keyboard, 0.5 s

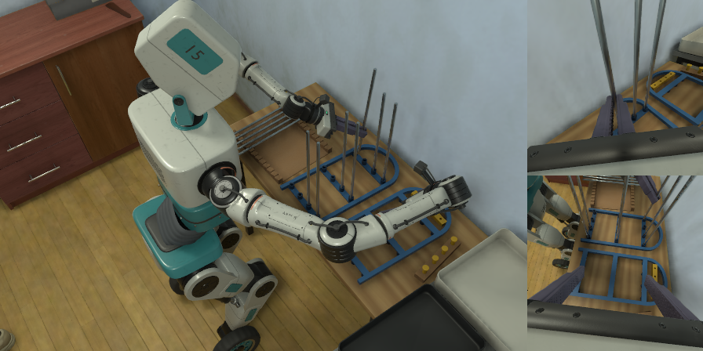R 303 1232 865, -28 84 47, 86 1 50, 128. L 235 1305 1221, 87 48 -3, -2 -1 -100, 8. Base. Camera 2189, -6 78 63, 100 8 0

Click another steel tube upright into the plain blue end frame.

L> d12 f15 s5 i1 e1 l3 x8
